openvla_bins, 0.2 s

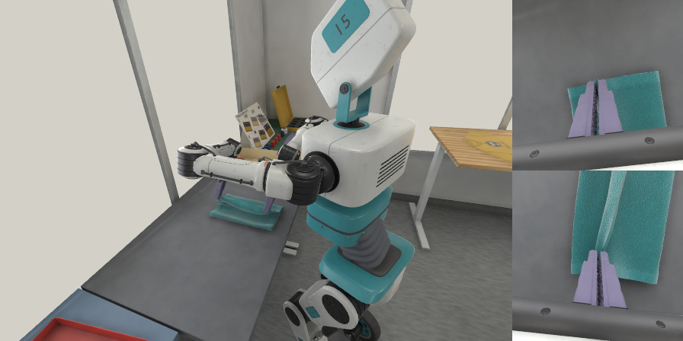R 47 158 965, -26 83 49, 43 -35 83, 4. L -176 115 1074, -31 81 50, 45 -34 83, 4. Base. Camera 676, -6 -88 -47

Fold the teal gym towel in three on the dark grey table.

124 144 127 113 124 129 0 124 144 125 114 127 123 8 128 128 128
